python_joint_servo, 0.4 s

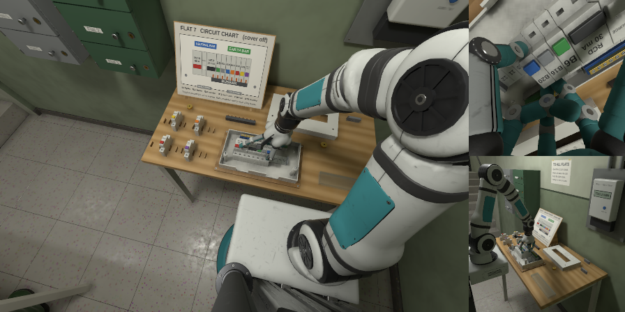R joints -19 10 136 12 31 9, 404 149 77, 2 12 -99, 100 0 2, 30, tips 0 -48 148, 111 -36 130, 6 9 148, -6 9 148, 20 7 93. Torso joints 684. Base. Camera 2 202 760, 43 10 -90, 23 -97 0
arm.servo_j([-0.335, 0.181, 2.373, 0.211, 0.537, 0.155])
arm.gripper.move(0.030)
arm.move_thumb(0.000, -0.048, 0.148)
arm.move_index(0.111, -0.036, 0.130)
arm.move_middle(0.006, 0.009, 0.148)
arm.move_ring(-0.006, 0.009, 0.148)
arm.move_little(0.020, 0.007, 0.093)
torso.move(0.684)
base.move(0.000, 0.000, 0.000)

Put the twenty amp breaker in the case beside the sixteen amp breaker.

arm.servo_j([-0.335, 0.179, 2.376, 0.210, 0.533, 0.155])
arm.gripper.move(0.023)
arm.move_thumb(0.000, -0.060, 0.146)
arm.move_middle(0.007, 0.010, 0.146)
arm.move_ring(-0.004, 0.003, 0.144)
